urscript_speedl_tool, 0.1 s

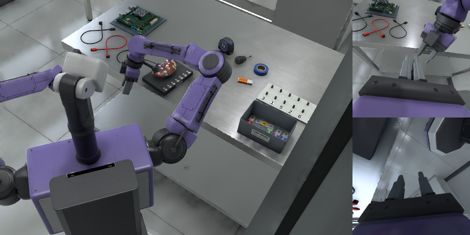R -162 1089 1088, -29 95 -11, 12 -7 -99, 38. L -259 1005 1066, 54 53 65, 77 0 -64, 8. Camera 1913, 3 76 65, 100 -4 0

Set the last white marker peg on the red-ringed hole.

speedl(in_tool([0.039, 0.067, 0.215, 0.27, 0.57, 0.21]), a=5) # right
rq_move(152) # right
speedl(in_tool([0.000, 0.000, 0.000, 0.00, 0.00, 0.00]), a=5) # left
rq_move(230) # left
